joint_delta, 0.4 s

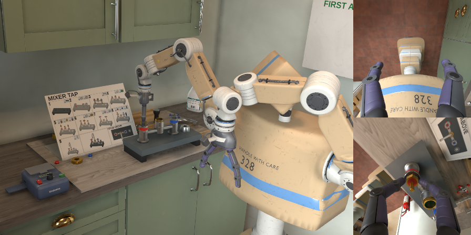R joints -1 147 -81 94 -4 53 -137, 73 -696 178, 0 0 -100, -62 -78 0, 29, tips 0 -23 146, 0 23 147. L joints 155 -15 -112 83 -49 65 -69, 283 -31 273, 0 0 -100, 0 -100 0, 126, tips 0 75 146, 0 -74 147. Torso joints 518. Base. Camera 1129 688 864, -63 -69 -35, -75 66 6

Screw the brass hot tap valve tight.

R500500500500499500501478t500510497i500484494 B500500500
